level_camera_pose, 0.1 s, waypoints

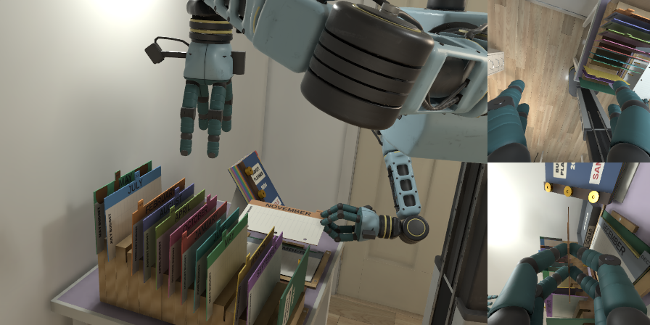R 244 550 1135, -99 1 14, 3 99 12, 0, tips 18 -6 130, 19 6 131, -19 6 131, -19 -5 130. L -41 202 686, 0 100 0, 11 0 99, 112, tips 19 66 131, 19 -66 131, -19 -66 131, -19 66 131. Base. Camera 663, 2 33 94, 100 -6 0
R561638534401501514503599512000t500500500i500500500m500500500r500500500 L490550421500600500511500599112t500500500i500500500m500500500r500500500 B500500500

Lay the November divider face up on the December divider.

R561644534401503516505599510000t500521487i500467476m500469477r500530478 L490550422500600500511500599112 B501499500
